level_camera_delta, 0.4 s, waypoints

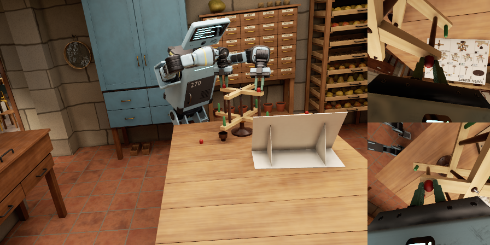R 212 465 1772, 2 100 0, 92 -2 -40, 22. L 391 460 1597, -22 82 -52, 92 0 -39, 22. Base. Camera 1567, -4 36 93, 99 11 0

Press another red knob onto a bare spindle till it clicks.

R500506500501500501518 L500507500500500500518 B500500500
